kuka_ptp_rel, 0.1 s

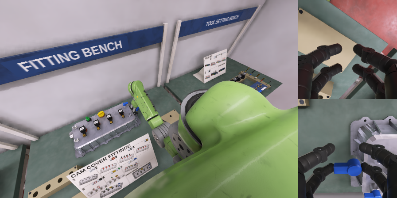R joints 7 -19 69 60 125 141 35, 474 -247 136, 0 0 -100, 12 99 0, 36, tips 19 -26 147, 18 26 146, -18 29 147, -18 -29 147. L joints 76 -51 90 72 56 -143 -85, 153 490 167, -1 0 -100, -41 91 0, 16, tips 18 16 147, 18 -16 147, -18 -16 147, -18 17 147. Torso joints 847. Base. Head -38 52. Camera 91 -46 814, 49 -38 -78, -61 -79 0

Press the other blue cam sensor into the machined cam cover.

R: PTP_REL {A1 -2.49, A2 1.67, A3 -0.94, A4 -0.54, A5 -0.20, A6 0.20, A7 1.90}
R: GRIP(36.4)
R: SET_ring({ring_x 0.0, ring_y 1.0, ring_z -1.0})
L: GRIP(16.7)
